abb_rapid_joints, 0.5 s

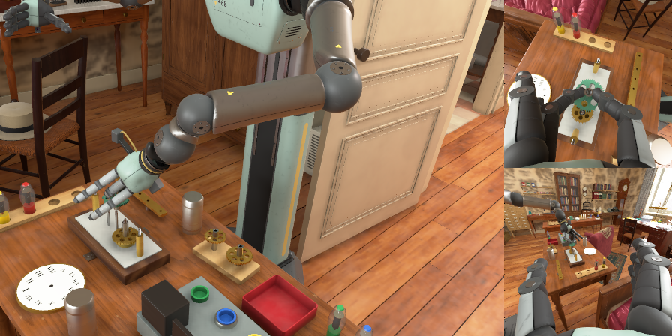R joints 5 59 12 91 -65 47 121, 536 -347 358, 41 91 -7, 91 -40 8, 126, tips 0 -75 145, 23 74 147, 0 74 147, -23 74 147. L joints 66 48 -74 79 -56 17 132, 629 181 159, 16 -65 -74, -97 -24 0, 7, tips 0 14 144, 23 -88 141, 0 -11 147, -23 -80 144. Torso joints 817. Base. Camera 1090 978 791, -64 -57 -52, -71 70 10
T_ROB_R: MoveAbsJ [4.8,59.4,12.2,91.1,-65.2,46.5,121.5], vmax, fine, tool0;
T_ROB_R: g_MoveTo 126.1;
T_ROB_R: Set_thumb [0.0,-75.3,145.1];
T_ROB_R: Set_index [23.0,73.6,146.7];
T_ROB_R: Set_middle [0.0,73.6,146.7];
T_ROB_R: Set_ring [-23.0,73.6,146.7];
T_ROB_L: MoveAbsJ [66.0,48.3,-74.4,78.8,-56.1,17.0,131.9], vmax, fine, tool0;
T_ROB_L: g_MoveTo 7.4;
T_ROB_L: Set_thumb [0.0,14.3,144.4];
T_ROB_L: Set_index [23.0,-87.8,140.9];
T_ROB_L: Set_middle [0.0,-10.8,146.5];
T_ROB_L: Set_ring [-23.0,-79.8,144.3];
Set_torso [816.8];
Set_base [0.0,0.0,0.0];

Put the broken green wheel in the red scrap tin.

T_ROB_R: MoveAbsJ [4.8,59.4,12.3,91.2,-65.2,46.5,121.5], vmax, fine, tool0;
T_ROB_L: MoveAbsJ [66.0,49.5,-73.8,80.0,-56.6,16.9,132.5], vmax, fine, tool0;
T_ROB_L: g_MoveTo 0.0;
T_ROB_L: Set_thumb [0.0,6.5,141.6];
T_ROB_L: Set_index [23.0,-89.4,140.1];
T_ROB_L: Set_middle [0.0,1.6,140.4];
T_ROB_L: Set_ring [-23.0,-78.8,144.8];
Set_base [0.1,-0.2,0.0];
